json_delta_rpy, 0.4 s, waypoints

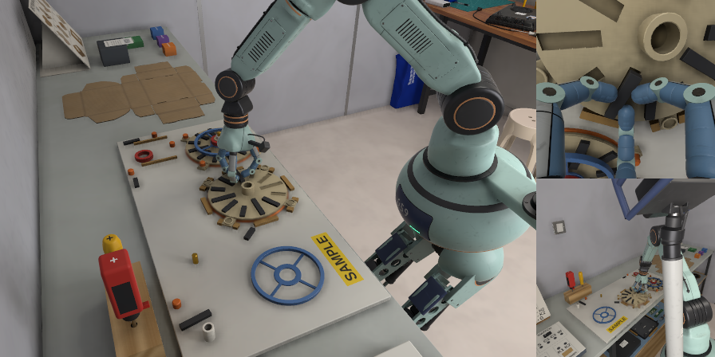R 443 -205 25, 7 12 -99, 100 5 7, 17, tips 0 -18 133, 14 8 132, -13 8 132. Base. Camera 644 650 678, -25 -76 -60, -95 32 0

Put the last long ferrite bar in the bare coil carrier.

{"arm": {"position": {"x": 0.0, "y": -0.1, "z": 0.1}, "grip": 0.19, "thumb": {"thumb_x": 0.0, "thumb_y": -4.4, "thumb_z": -0.1}, "index": {"index_x": 5.5, "index_y": 3.5, "index_z": 0.9}, "middle": {"middle_x": -6.2, "middle_y": 2.4, "middle_z": 1.0}}, "base": {"forward": -0.1, "left": 0.0, "turn_left": 0.0}}
